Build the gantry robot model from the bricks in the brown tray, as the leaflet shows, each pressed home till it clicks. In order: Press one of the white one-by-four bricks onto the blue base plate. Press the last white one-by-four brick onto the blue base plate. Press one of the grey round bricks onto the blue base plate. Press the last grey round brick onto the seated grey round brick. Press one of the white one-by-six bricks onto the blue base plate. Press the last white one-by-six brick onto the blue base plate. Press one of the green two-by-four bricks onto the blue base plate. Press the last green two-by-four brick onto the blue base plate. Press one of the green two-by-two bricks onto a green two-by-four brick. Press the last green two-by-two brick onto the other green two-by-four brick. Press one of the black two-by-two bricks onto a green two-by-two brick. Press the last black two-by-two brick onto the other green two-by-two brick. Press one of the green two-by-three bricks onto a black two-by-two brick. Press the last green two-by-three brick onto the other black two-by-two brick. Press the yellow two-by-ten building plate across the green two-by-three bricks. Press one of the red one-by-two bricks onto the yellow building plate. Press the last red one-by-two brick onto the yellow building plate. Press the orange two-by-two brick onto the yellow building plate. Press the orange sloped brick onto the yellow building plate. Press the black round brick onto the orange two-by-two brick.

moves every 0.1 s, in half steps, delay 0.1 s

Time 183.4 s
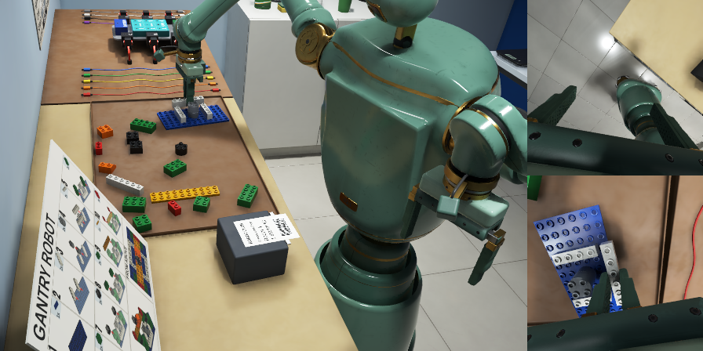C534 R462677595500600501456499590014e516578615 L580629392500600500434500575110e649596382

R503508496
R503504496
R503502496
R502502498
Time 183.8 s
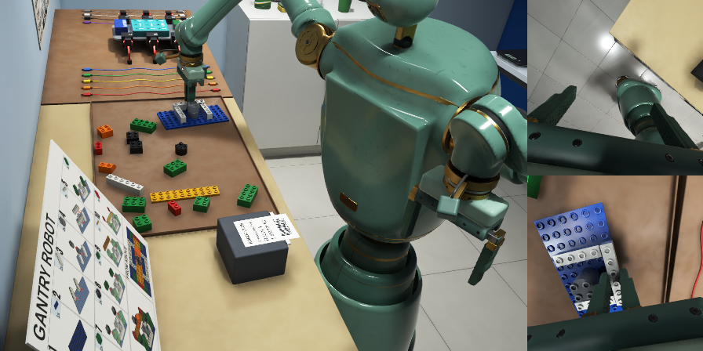C534 R463678594499600500457500590014e515578615 L580629392500600500434500575110e649596382

R502504500
R500506500
R500512500
R500518500
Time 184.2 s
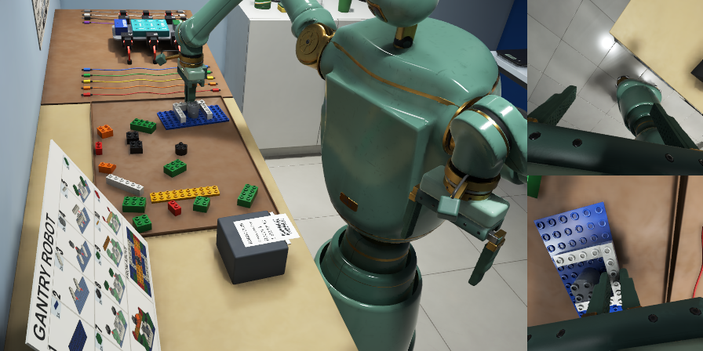C534 R463679594499600500457499590014e515578615 L580629392500600500434500575110e649595382

R500524500
R500522500
R500520500500500498500
R500516500
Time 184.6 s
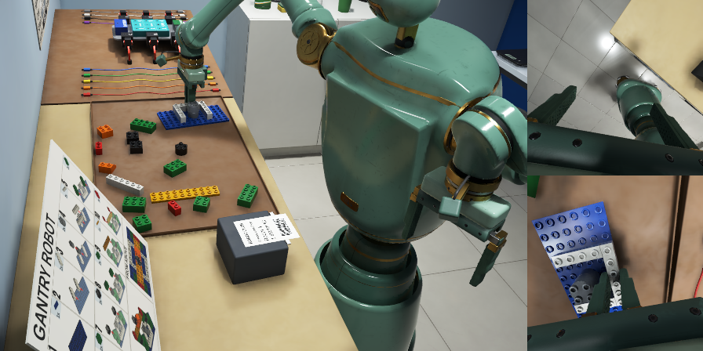C534 R463680594498600501457499590015e514579615 L581629391500600500434500575110e649595382

R500510500
hold
hold
R500500500500500500500
hold
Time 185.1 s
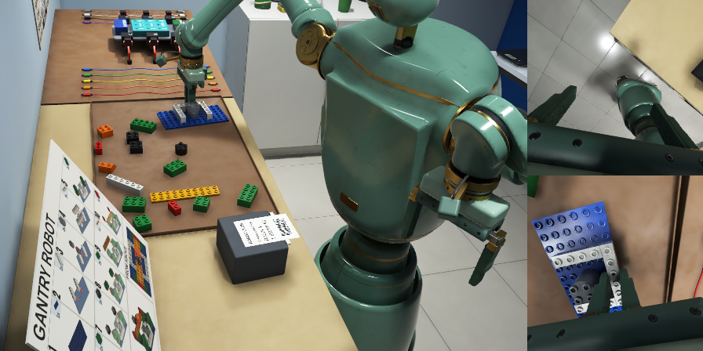C534 R463680594499600501457499590014e514579615 L580629392500600500434500575110e649596382

hold
hold
R500500502500500500515
R500500502500500500505
